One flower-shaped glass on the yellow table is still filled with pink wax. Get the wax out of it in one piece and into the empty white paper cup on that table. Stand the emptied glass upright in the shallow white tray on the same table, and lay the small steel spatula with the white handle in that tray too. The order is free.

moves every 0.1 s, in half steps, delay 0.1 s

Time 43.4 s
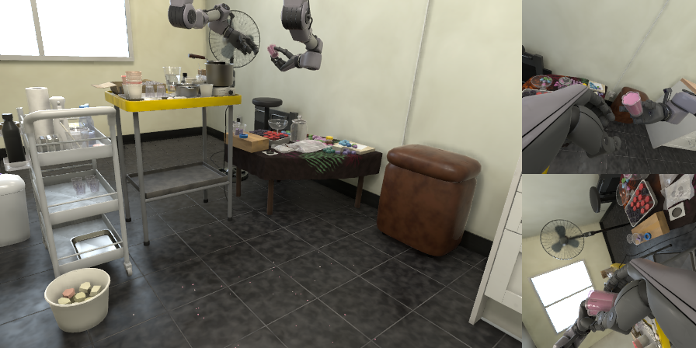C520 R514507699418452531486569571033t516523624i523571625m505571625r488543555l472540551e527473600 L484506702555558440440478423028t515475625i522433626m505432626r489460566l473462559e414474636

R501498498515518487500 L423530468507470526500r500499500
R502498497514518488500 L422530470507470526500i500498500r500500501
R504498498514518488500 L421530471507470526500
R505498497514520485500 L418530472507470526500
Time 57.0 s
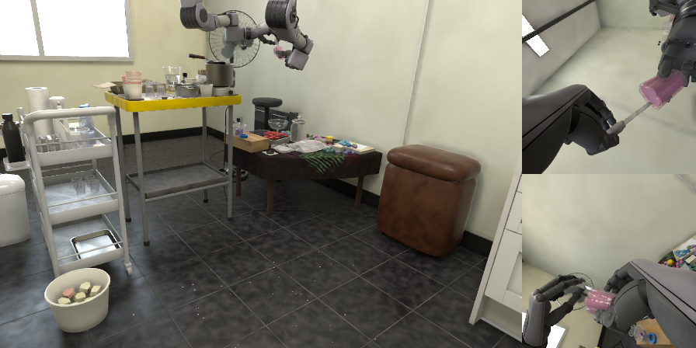C520 R521508696429491570569511572032t520523624i523572625m505569624r488543555l472540551e513474577 L515493721576544548437569536012t514470625i521443625m505444624r488459560l473462554e428474637

R497502498504492495500 L506494518498506503500m500514492l500499499
L508494519498506503500t502475491i499510496
R501502496505490497500t496538483i498477493 L511494521496508502500t502473491m500515492
R498504493505490497500 L511494521495508503500
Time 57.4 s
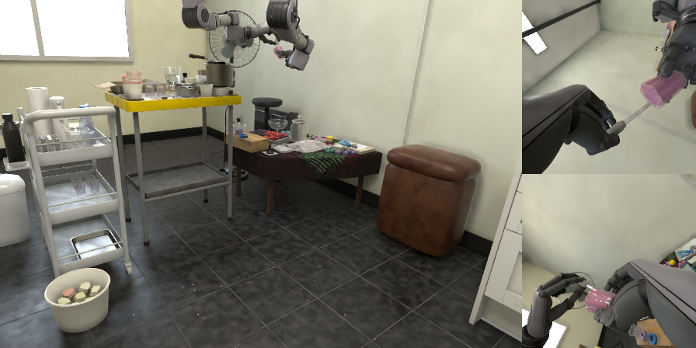C520 R521508697428491569568509573032t520524624i523573625m505570624r488543555l472540551e514474578 L516492723577548543437569537012t514470625i521443625m505444624r488459560l473461554e429474643

R501500496507490495500 L511496519493510505500t503472490i499511496m500517491r500500499
R502498501505492497500 L512500514492510504500t505472489i499512495m500519488
R502498501505492497500 L511502511492512504500
R500498503504494498500t506539484i499481495m500480493 L509502507495510503500t506475492i499509497m500517490
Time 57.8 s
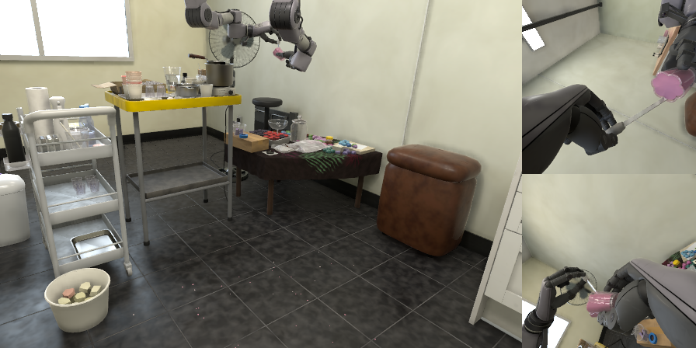C520 R521509696424491565565506576032t510524624i523570625m505571624r488543555l472540551e517475579 L518492726578552535438569538011t511469624i521444625m505443625r488459559l472461554e431472651

R500498503504496498500 L506502505498506503500t505480494i500505498m500514492
Lt505485496i500502499m500510495r500500501
Rt510538484i499481494m500479492 L502500501497500500500t504490498i500499500m500505498l500501501
L500500500t504490498r500501502l500501502
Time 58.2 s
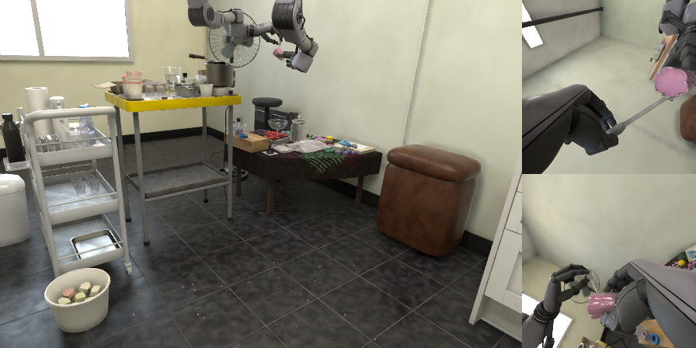C520 R521508696423491563563504578032t509524623i523570625m505571625r488543555l472540551e519475580 L519492727579554530438568539011t512470625i521444625m505444624r488459559l472461554e432471653

R500500500 L500500500500500500500
Rt510539484m500480492 Li500501500r500501502l500500502
hold
Rt509536486i499483495m500482493
